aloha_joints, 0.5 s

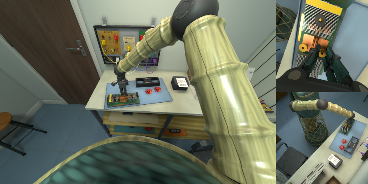R joints 123 -18 45 90 -42 -45 138, 623 293 73, 0 0 -100, 91 41 0, 21. Torso joints 716. Camera 126 21 681, 65 18 -74, 27 -96 0
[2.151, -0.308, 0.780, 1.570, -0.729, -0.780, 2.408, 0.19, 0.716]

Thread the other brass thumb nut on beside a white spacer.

[2.133, -0.293, 0.798, 1.572, -0.768, -0.797, 2.326, 0.32, 0.716]
